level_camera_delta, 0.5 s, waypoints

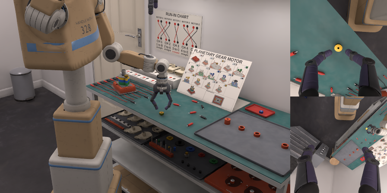R 28 170 1196, 0 100 0, 14 0 99, 126, tips 0 -74 146, 0 74 147. L 82 761 1595, -1 100 0, -100 -1 4, 35, tips 0 26 146, 0 -25 146. Base. Camera 809, 0 40 92, 100 1 0

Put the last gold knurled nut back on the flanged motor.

R500500500 L501533501500501499500t500500500i500500500 B500500500
